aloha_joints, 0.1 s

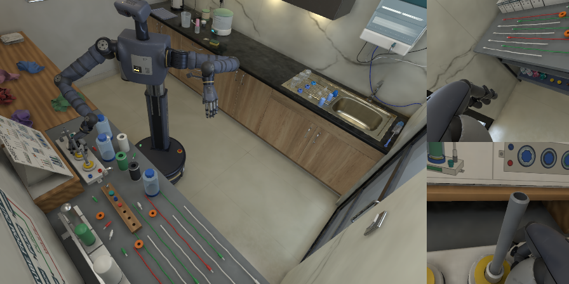R joints 47 47 -79 100 13 -81 142, 563 -288 903, 41 16 -90, 36 -93 0, 33, tips 15 13 124, 15 76 125, 7 45 63, -10 43 56, -22 42 51. L joints 107 107 -85 137 74 -84 49, 360 430 1211, 0 0 -100, -94 -34 0, 96, tips 15 12 123, 21 -106 124, 4 -106 125, -13 -107 122, -28 -104 102. Torso joints 826. Base. Camera 1395 481 2079, -67 1 -74, -10 99 11
[1.873, 1.863, -1.490, 2.388, 1.294, -1.463, 0.850, 1.00, 0.015, 0.012, 0.123, 0.021, -0.106, 0.124, 0.004, -0.106, 0.125, -0.013, -0.107, 0.122, -0.028, -0.104, 0.102, 0.822, 0.829, -1.386, 1.739, 0.223, -1.405, 2.484, 0.34, 0.015, 0.013, 0.124, 0.015, 0.076, 0.125, 0.007, 0.045, 0.063, -0.010, 0.043, 0.056, -0.022, 0.042, 0.051, 0.826, 0.000, 0.000, 0.000]

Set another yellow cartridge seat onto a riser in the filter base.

[1.873, 1.864, -1.490, 2.388, 1.295, -1.462, 0.849, 1.00, 0.015, 0.012, 0.123, 0.021, -0.106, 0.124, 0.004, -0.106, 0.125, -0.013, -0.107, 0.122, -0.028, -0.104, 0.102, 0.829, 0.836, -1.379, 1.757, 0.231, -1.420, 2.476, 0.37, 0.016, 0.010, 0.124, 0.015, 0.079, 0.125, 0.007, 0.045, 0.062, -0.010, 0.042, 0.056, -0.022, 0.042, 0.051, 0.826, 0.000, 0.000, 0.000]
